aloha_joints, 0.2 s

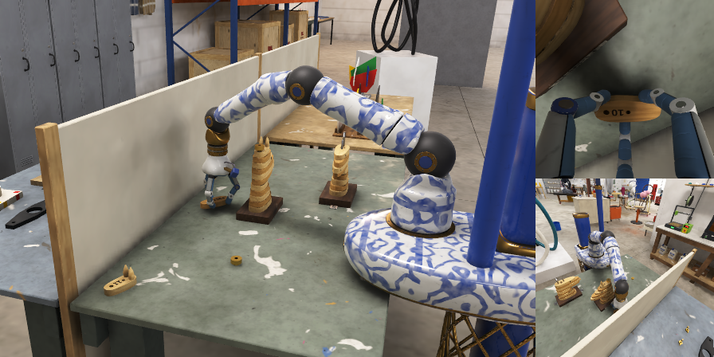R joints 9 62 -13 60 14 59 -48, 647 -164 27, 1 1 -100, 91 42 1, 48, tips 0 -32 146, 27 15 146, -29 17 148. Torso joints 576. Base. Camera 113 1154 627, 26 -90 -35, -96 -28 3
[0.163, 1.077, -0.230, 1.055, 0.247, 1.027, -0.841, 0.34, 0.000, -0.032, 0.146, 0.027, 0.015, 0.146, -0.029, 0.017, 0.148, 0.576, 0.000, 0.000, 0.000]

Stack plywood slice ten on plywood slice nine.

[0.177, 1.045, -0.235, 0.980, 0.234, 1.133, -0.834, 0.24, 0.000, -0.025, 0.145, 0.020, 0.016, 0.144, -0.015, 0.007, 0.143, 0.576, 0.000, 0.000, 0.000]
